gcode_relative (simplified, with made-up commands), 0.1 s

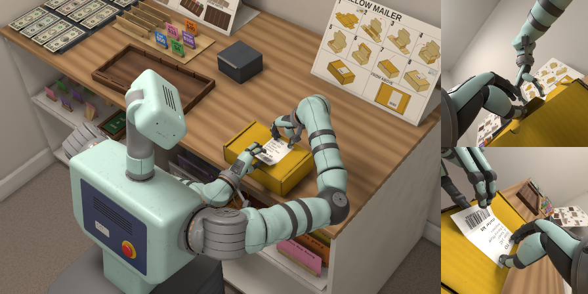R 562 -50 881, 0 1 -100, 5 100 1, 38, tips 16 15 104, 17 66 105, 4 65 105. L 461 -45 898, 88 0 -47, -47 -8 -88, 23, tips 13 -20 105, 18 -55 106, 3 -55 105. Base. Camera -467 -837 2230, 48 49 -72, 65 -75 -8

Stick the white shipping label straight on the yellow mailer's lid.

T1 G91 G1 X0.0 Y0.0 Z0.0 A0.0 B0.0 C0.0 S38.7
T2 G91 G1 X-1.4 Y-0.2 Z0.2 A0.0 B0.0 C0.0 S17.0
T2 M100 (thumb) 0.0 -1.1 0.2
